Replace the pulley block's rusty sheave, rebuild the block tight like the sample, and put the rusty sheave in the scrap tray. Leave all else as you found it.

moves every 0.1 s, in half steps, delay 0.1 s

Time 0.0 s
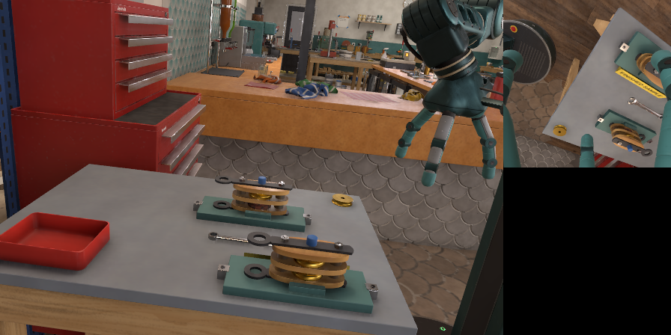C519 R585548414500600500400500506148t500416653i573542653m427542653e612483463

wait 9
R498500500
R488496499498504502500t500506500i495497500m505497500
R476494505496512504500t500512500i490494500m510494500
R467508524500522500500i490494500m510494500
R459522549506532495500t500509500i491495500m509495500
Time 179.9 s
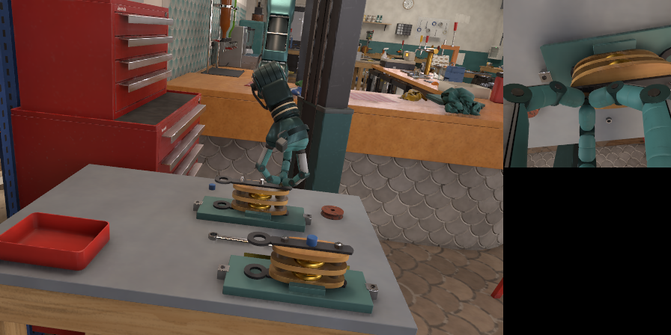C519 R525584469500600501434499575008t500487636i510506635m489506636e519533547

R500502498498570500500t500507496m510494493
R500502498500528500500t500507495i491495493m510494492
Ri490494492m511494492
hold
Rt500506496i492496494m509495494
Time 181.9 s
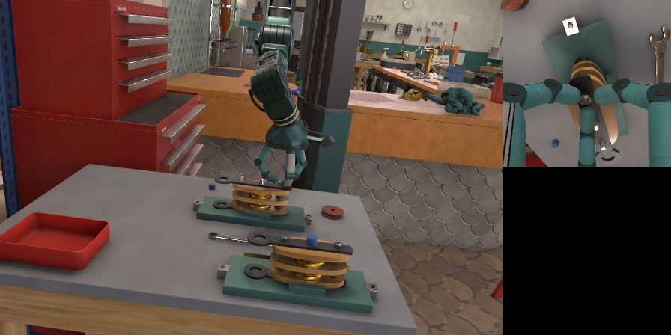C519 R526584469500600500424500435018t500483637i515509636m485509636e516508521

hold
hold
hold
R500502500500500500500t500502500i498499500m502499500
R500504500t500505500i496498500m504498500
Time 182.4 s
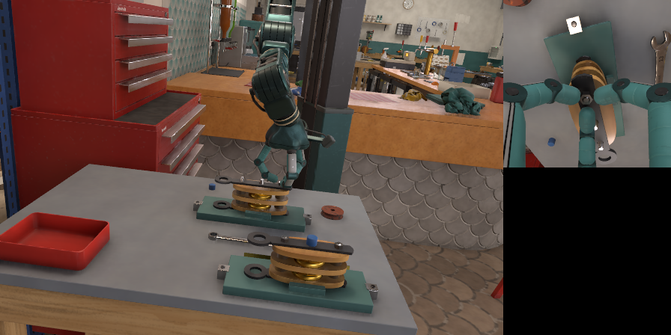C519 R525584469500600500425500433018t500483637i515509636m485509636e517506520

R500502500500506500500
R500500500500518500500t500502498i497498498m503498498
R498500500498550500500t500508493i489494491m511494491
R498500498498582500500t500511491i486492488m514492488
R498502500500602500500t500509494i489494492m512493491
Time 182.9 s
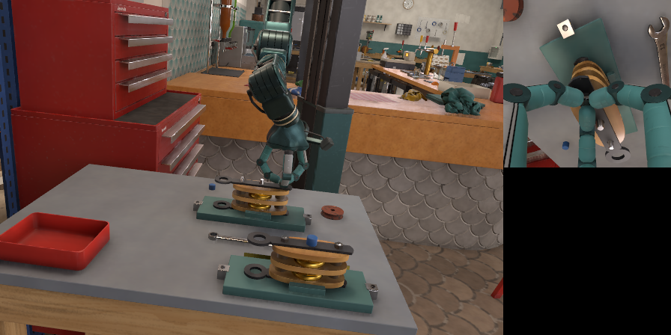C519 R526584469499600500411499454008t500487635i510506634m489506635e516511524

R498500500500610500500t500510494i488493491m513493490
R500502500500612500500m513492489
R500502500498612498500t500511493i487493489m514492488
R500502500498610500500i487492489
R500502500500610500500t500512492i486492488m515491487
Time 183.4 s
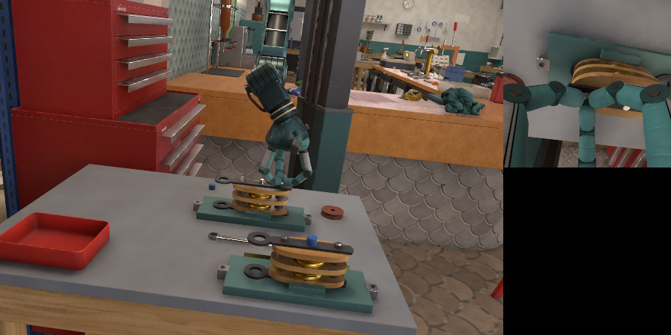C519 R525584469500600500413500550008t500487635i510506635m489506635e516529542

R500502500500612500500
R500502500498608500500t500511492
R500502498498574500500t500511493i487493489m514492488
R500502496500532500500t500510493
Ri488493490m514492489
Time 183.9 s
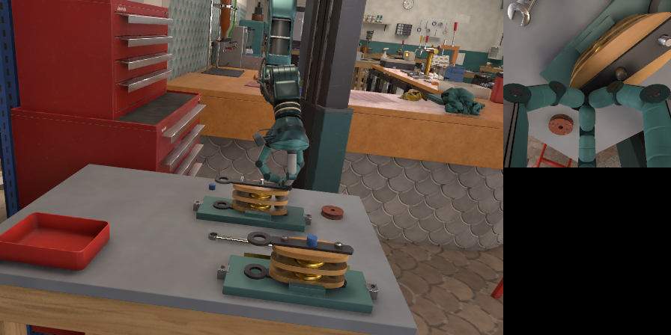C519 R525584469500600500479500598008t500487635i510506635m489506635e521536552

Rt500510494m513492489
Rt500508495i490494492m511493491
R500500496t500503498i495497497m505497497
R500500498500496500500t500499500i501500500m500500501
R500500498500462500500m499501500
R500500498502418500500t500497500i502501500m498501500
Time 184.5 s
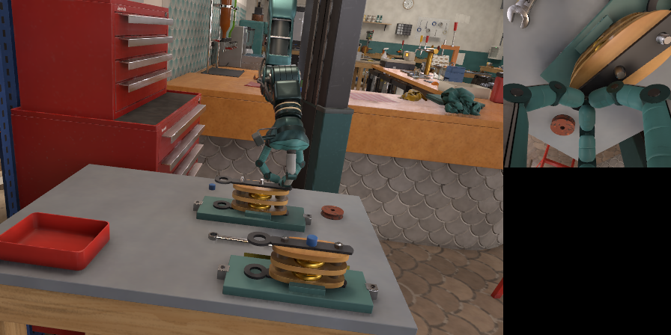C519 R526584469500600500470500595009t500487635i510506635m489507636e521536552

R500500498502392500500t500497500i502501500m497502500
R500500498500384500500t500497500i503501500
R500500500500384498500i503502500m498501500
R500500500500384498500i503502501
R500498498500386500500t500499501m499501500
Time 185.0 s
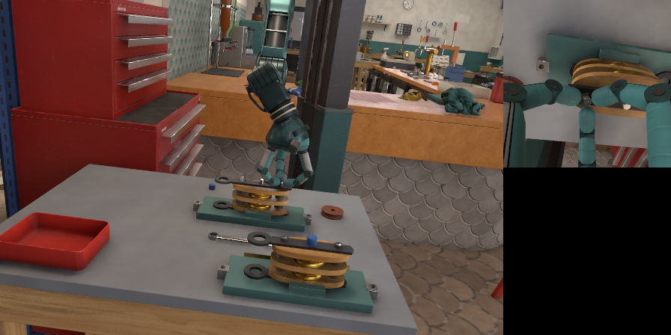C519 R525584469500600500406500535015t500483635i513508635m486508636e517530542

R500498498500386500500
R500498500502394500500
R500500500502402500500
R502500500500420500500
R502498502500456498500
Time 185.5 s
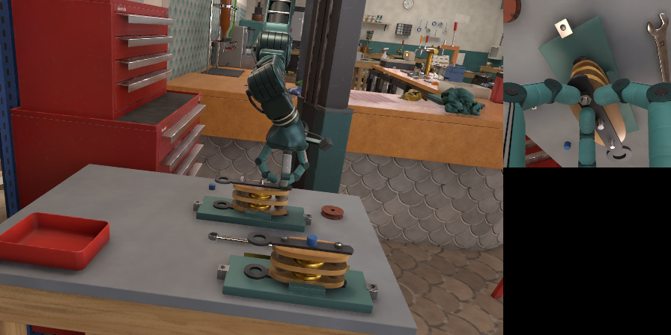C519 R525584469500600500418500443018t500483636i515509636m485509636e516512524

hold
hold
hold
R500502500500500500500t500505500i497498500m503498500
Rm504498500
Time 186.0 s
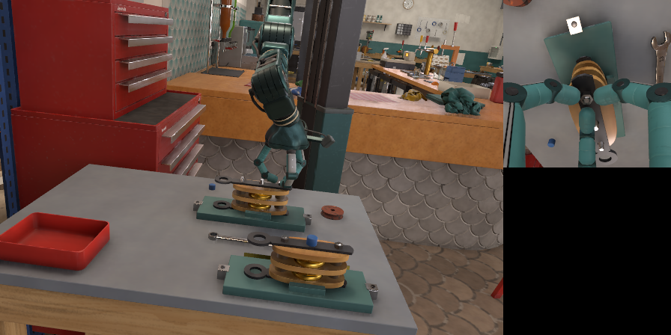C519 R525584469500600500425500433018t500483636i515509636m485509636e517507520

R500502498500506502500i496498500
R500502500500520502500t500502499i498499499m502499499
R500500500500552500500t500502498i497498498m503498498
R498502500500582500500t500504498i496498498m504498498
R498502500500600500500t500503498
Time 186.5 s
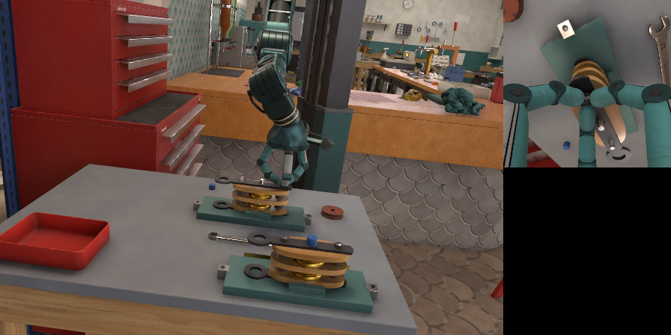C519 R526584469500600500411500455009t500487636i511506635m488507636e516512524

R498502500498608500500i497498498
R498502500498612498500t500504498m505497497
R498502500500614498500i496497497m505497496
R498502500500612500500t500505497i495497496m506496495
R500502500498612500500i494497496
